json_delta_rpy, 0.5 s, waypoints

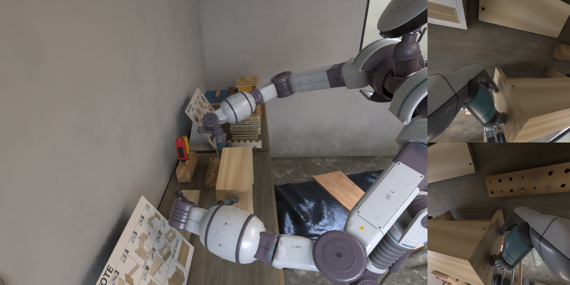R 617 -167 967, -73 68 -6, 7 0 -100, 38, tips 21 17 153, 21 98 154, 8 54 93. L 618 165 965, -74 -67 -7, -9 0 100, 39, tips 20 -17 153, 21 -98 154, 8 -54 93. Base. Camera 536 945 1704, 14 -86 -49, -99 -11 -9

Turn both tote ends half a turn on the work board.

{"right": {"position": {"x": -4.3, "y": 18.2, "z": -3.4}, "rotation": {"roll": -0.1, "pitch": -0.7, "yaw": -0.5}, "grip": 0.36, "thumb": {"thumb_x": 22.5, "thumb_y": -6.3, "thumb_z": -0.2}, "index": {"index_x": 4.3, "index_y": -1.9, "index_z": 1.2}, "middle": {"middle_x": 0.0, "middle_y": 0.0, "middle_z": 0.1}}, "left": {"position": {"x": -3.1, "y": -16.8, "z": -2.5}, "rotation": {"roll": 0.0, "pitch": -0.8, "yaw": 0.0}, "thumb": {"thumb_x": 24.3, "thumb_y": 3.1, "thumb_z": 0.1}, "index": {"index_x": 5.5, "index_y": 7.2, "index_z": 0.1}, "middle": {"middle_x": 0.5, "middle_y": 0.0, "middle_z": 0.1}}}
